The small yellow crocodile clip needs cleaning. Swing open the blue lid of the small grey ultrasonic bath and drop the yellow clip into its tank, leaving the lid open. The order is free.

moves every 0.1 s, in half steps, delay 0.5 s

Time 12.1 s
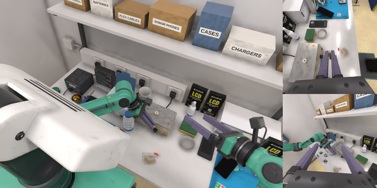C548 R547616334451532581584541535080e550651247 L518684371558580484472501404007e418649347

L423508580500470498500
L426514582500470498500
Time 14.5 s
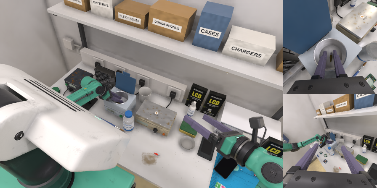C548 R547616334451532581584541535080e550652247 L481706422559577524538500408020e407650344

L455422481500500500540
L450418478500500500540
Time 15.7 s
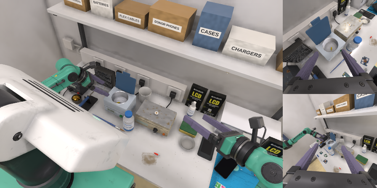C548 R547616334451532581584541535080e550652247 L461673414559577525539501408080e383637339

hold
hold
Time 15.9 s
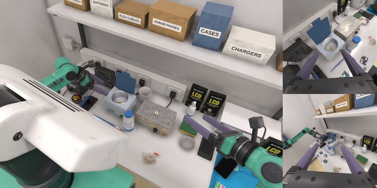C548 R547616334451532581584541535080e550652247 L461673414559577524538500408080e383637339

hold
hold
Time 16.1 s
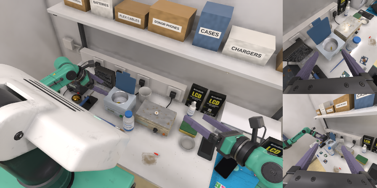C548 R547616334451532581584541535080e550652247 L461673414559577524538500408080e383637339

hold
hold
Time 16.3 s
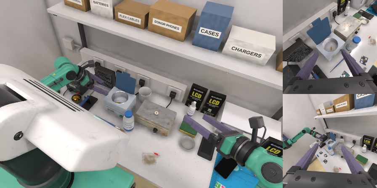C548 R547616334451532581584541535080e550652247 L461673414559577524538500408080e383637339

hold
hold
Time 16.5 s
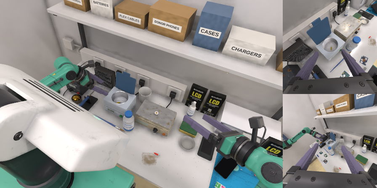C548 R547616334451532581584541535080e550652247 L461673414559577524538500408080e383637339

hold
hold
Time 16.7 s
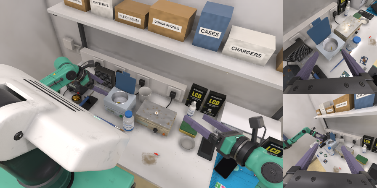C548 R547616334451532581584541535080e550652247 L461673414559577524538500408080e383637339

done
